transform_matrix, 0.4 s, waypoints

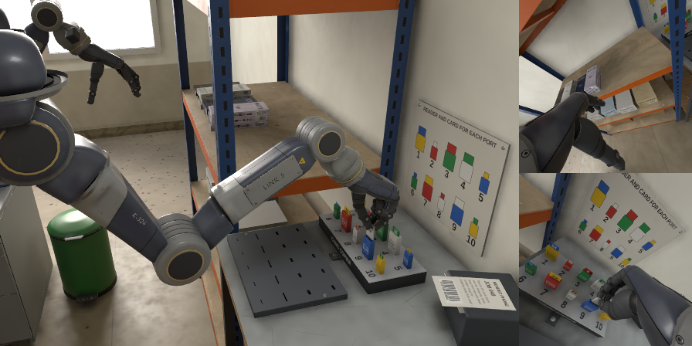R 641 -262 99, 5 -2 -100, 96 -27 6, 0, tips 15 41 124, 24 52 125, 6 53 125, -10 42 56, -22 42 51. L 326 355 259, 0 0 -100, -100 0 0, 96, tips 15 12 123, 21 -106 124, 4 -106 125, -13 -107 122, -28 -104 102. Base. Camera 66 -790 583, 46 77 -44, 85 -52 -2
right matrix: 0.270 0.961 0.052 0.641 0.963 -0.269 -0.019 -0.262 -0.004 0.055 -0.998 0.099; gripper: 0.000; thumb: 0.015 0.041 0.124; index: 0.024 0.052 0.125; middle: 0.006 0.053 0.125; ring: -0.010 0.042 0.056; little: -0.022 0.042 0.051
left matrix: 0.000 -1.000 -0.002 0.326 -1.000 0.000 -0.002 0.355 0.002 0.002 -1.000 0.259; gripper: 0.096; thumb: 0.015 0.012 0.123; index: 0.021 -0.106 0.124; middle: 0.004 -0.106 0.125; ring: -0.013 -0.107 0.122; little: -0.028 -0.104 0.102
base: 0.000 0.000 0.000

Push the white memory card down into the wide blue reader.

right matrix: 0.312 0.948 0.063 0.641 0.950 -0.311 -0.017 -0.261 0.003 0.065 -0.998 0.097; thumb: 0.016 0.053 0.119; index: 0.022 0.045 0.122; middle: 0.006 0.048 0.122; ring: -0.011 0.043 0.056; little: -0.021 0.041 0.052
left matrix: 0.000 -1.000 -0.003 0.326 -1.000 0.000 -0.002 0.354 0.002 0.003 -1.000 0.259
